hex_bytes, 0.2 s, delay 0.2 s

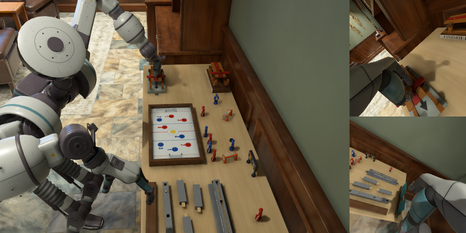R -134 760 561, 0 100 0, 99 0 -16, 119, tips 21 -14 152, 30 130 154, 6 130 155. L -107 1015 1726, -1 100 0, -17 0 -98, 16, tips 21 -37 153, 33 -72 155, 9 -74 154. Base. Camera 1127, 1 63 78, 100 -2 0

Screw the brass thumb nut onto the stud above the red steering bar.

8008008008008008000008008008008008008008008008007FD80C8047F97E79DED9D80082E8078017E68078007D9808800800800
